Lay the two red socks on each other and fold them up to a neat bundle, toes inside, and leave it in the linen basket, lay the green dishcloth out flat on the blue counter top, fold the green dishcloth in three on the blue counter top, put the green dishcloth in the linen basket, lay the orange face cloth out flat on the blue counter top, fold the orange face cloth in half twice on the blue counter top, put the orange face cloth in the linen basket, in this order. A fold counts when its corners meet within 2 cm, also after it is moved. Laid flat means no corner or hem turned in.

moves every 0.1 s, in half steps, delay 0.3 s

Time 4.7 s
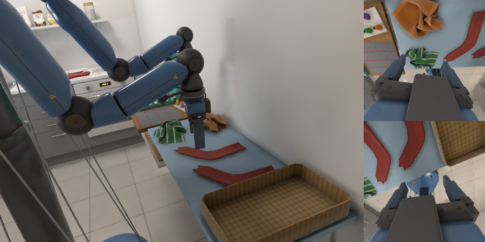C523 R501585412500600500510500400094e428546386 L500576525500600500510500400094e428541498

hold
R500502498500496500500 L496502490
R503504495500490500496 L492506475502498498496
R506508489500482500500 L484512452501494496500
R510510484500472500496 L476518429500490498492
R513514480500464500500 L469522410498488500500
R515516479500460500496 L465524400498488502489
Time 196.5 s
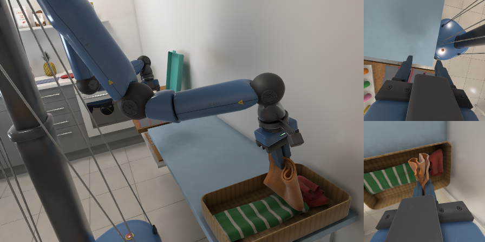C523 R556601386527596511590471533010e462545397 L452600542515591460406500466060e389554507

R451552484505500483500
R451550484506500485500
R451548484506500485500
R453544483506500487500
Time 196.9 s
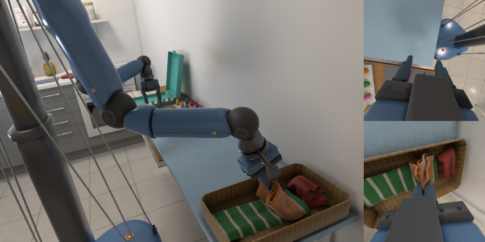C523 R546614383540591515585458532010e447551398 L452600542515591460406500466060e389554507

R457536485504500487500
R465528485502500489508
R474522490
R485512496502500498512
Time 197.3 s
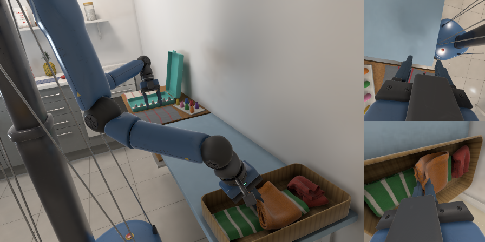C523 R536624379549585518580448530010e437553400 L452600542515591460406500466060e389554507

R496502499
R500494498500500502504
R493482497497500505500
R483470493495500509500
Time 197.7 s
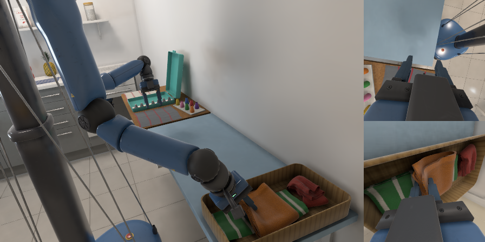C523 R532627378551584519579446529022e434553401 L452600542515591460406500466060e389554507

R474458492494500515500
R470446491493500521510
R474428492490500528500
R481420493489500532504
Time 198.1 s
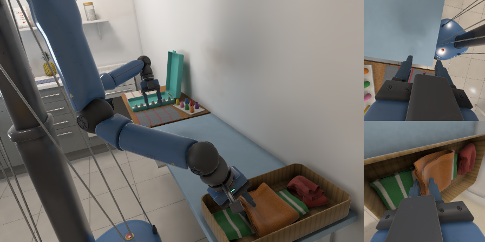C523 R529621376545588517582452531026e432553402 L452600542515591460406500466060e389554507

R487432494490500528500
R491452495493500521500
R497474496496500511500
hold
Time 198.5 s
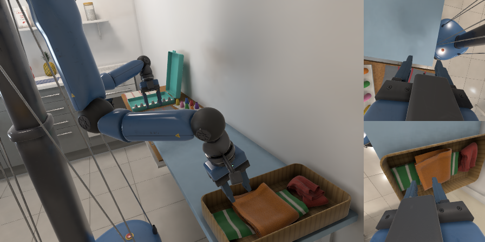C523 R524605375526596510590473533040e436553401 L452600542515591460406500466060e389554507

hold
R499500504500500500505
R497506517499500504500
R496512535497500509515
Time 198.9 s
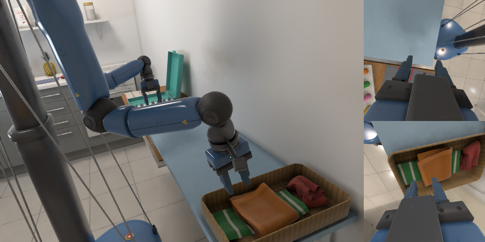C523 R524602374521597508591478534040e438553400 L452600542515591460406500466060e389554507

R495518558496500513500
R492524572495500517525
R491526579493500519500
R492524576493500517505
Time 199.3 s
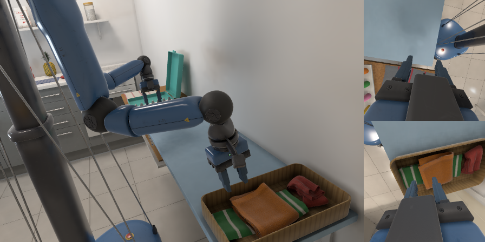C523 R523605382515599506593484534051e438553401 L452600542515591460406500466060e389554507

R492520562496500513500
R495514543498500511500
R498508523
hold
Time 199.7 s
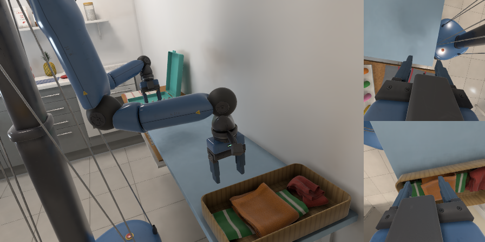C523 R521610398503600500594497535070e440552404 L452600542515591460406500466060e389554507

hold
hold
hold
R503498491502518498495
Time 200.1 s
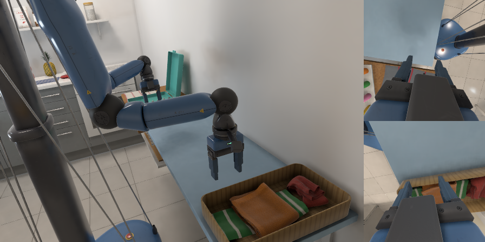C523 R521611401500600500594500535070e441552404 L452600542515591460406500466060e389554507

R505498483501538496488
R506500475501554494500
R509500470501566492484
R509500468499570492500
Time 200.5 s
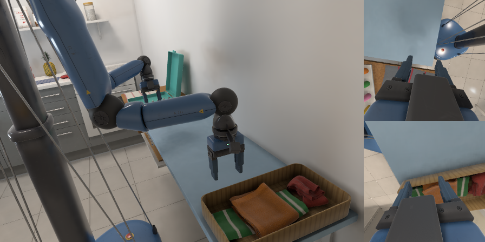C523 R521611399502600501598498521067e441552404 L452600542515591460406500466060e389554507

R509500468497570492492
R509500468497570492500
R509502468494568491496
R509508470492568491500
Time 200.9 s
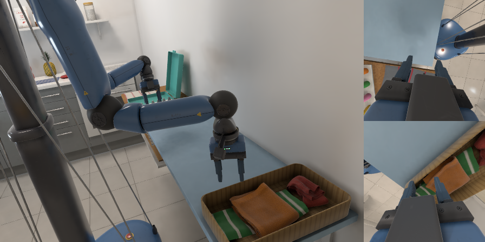C523 R523611392507600498595492470043e440552403 L452600542515591460406500466060e389554507

R508516472490568489500
R507530479488566488500
R504540485486558490500
R503536491489538494500
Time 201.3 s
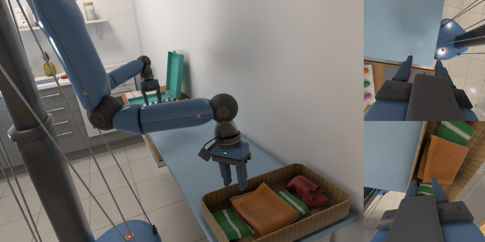C523 R525613385511599488566483427039e440552403 L452600542515591460406500466060e389554507

R501530496493518497500
R500528500498506498500
R500524500
R500520500
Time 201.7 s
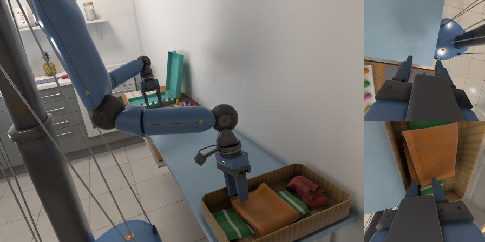C523 R526621383510597476540474412039e441552404 L452600542515591460406500466060e389554507

R500516500
hold
R500502500
hold
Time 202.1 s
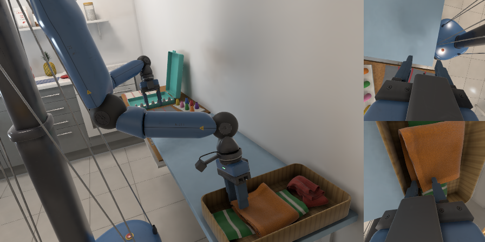C523 R526626383511597476539474412039e442552404 L452600542515591460406500466060e389554507

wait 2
R498500498498500500492
R500502498496500499490
R502500498491500495490
R501498496487500492500
